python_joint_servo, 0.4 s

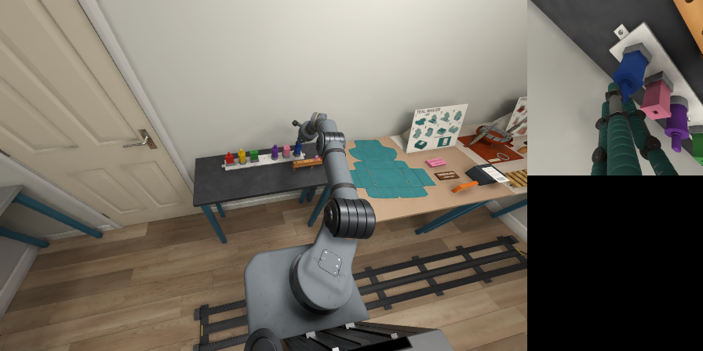R joints 41 -29 82 31 2 43 56, 834 -211 128, 53 2 -85, -85 -2 -53, 21. Torso joints 875. Base. Head -9 52. Camera 8 158 882, 61 -10 -79, -16 -99 0
arm.servo_j([0.723, -0.499, 1.433, 0.545, 0.040, 0.747, 0.976])
arm.gripper.move(0.021)
torso.move(0.875)
base.move(0.000, 0.000, 0.000)
head.move(-0.163, 0.909)

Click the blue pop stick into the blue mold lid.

arm.servo_j([0.700, -0.470, 1.449, 0.534, 0.040, 0.758, 0.966])
arm.gripper.move(0.010)
torso.move(0.874)
